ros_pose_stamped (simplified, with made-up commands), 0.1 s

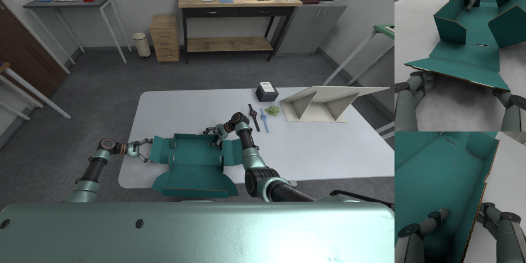R 519 -65 27, -5 66 -75, 87 39 29, 43, tips 0 -29 145, 12 30 147, -12 31 147. L 446 262 19, 21 -74 -64, -97 -21 -8, 97, tips 0 57 146, 12 -57 147, -12 -57 147. Base. Head 0 57. Camera 120 2 741, 54 0 -84, 0 -100 0
right_pose: {position: {x: 0.5195, y: -0.0648, z: 0.0271}, orientation: {x: -0.465, y: -0.810, z: -0.295, w: 0.199}}
right_gripper: {position: 0.0426}
right_thumb: {thumb_x: 0.0000, thumb_y: -0.0293, thumb_z: 0.1446}
right_index: {index_x: 0.0115, index_y: 0.0303, index_z: 0.1468}
right_middle: {middle_x: -0.0115, middle_y: 0.0305, middle_z: 0.1467}
left_pose: {position: {x: 0.4456, y: 0.2622, z: 0.0192}, orientation: {x: 0.694, y: -0.582, z: 0.351, w: 0.236}}
left_gripper: {position: 0.0966}
left_thumb: {thumb_x: 0.0000, thumb_y: 0.0569, thumb_z: 0.1455}
left_index: {index_x: 0.0115, index_y: -0.0569, index_z: 0.1467}
left_middle: {middle_x: -0.0115, middle_y: -0.0567, middle_z: 0.1466}
base: {forward: 0.0000, left: 0.0000, turn_left: 0.000}
head: {pan: -0.001, tilt: 1.001}

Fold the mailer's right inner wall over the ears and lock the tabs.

right_pose: {position: {x: 0.5124, y: -0.0658, z: 0.0130}, orientation: {x: -0.464, y: -0.813, z: -0.291, w: 0.199}}
right_gripper: {position: 0.0659}
right_thumb: {thumb_x: 0.0000, thumb_y: -0.0535, thumb_z: 0.1472}
right_index: {index_x: 0.0115, index_y: 0.0280, index_z: 0.1466}
right_middle: {middle_x: -0.0115, middle_y: 0.0312, middle_z: 0.1463}
left_pose: {position: {x: 0.4435, y: 0.2469, z: 0.0242}, orientation: {x: 0.695, y: -0.580, z: 0.355, w: 0.233}}
left_gripper: {position: 0.0649}
left_thumb: {thumb_x: 0.0000, thumb_y: 0.0349, thumb_z: 0.1455}
left_index: {index_x: 0.0115, index_y: -0.0409, index_z: 0.1477}
left_middle: {middle_x: -0.0115, middle_y: -0.0397, middle_z: 0.1476}
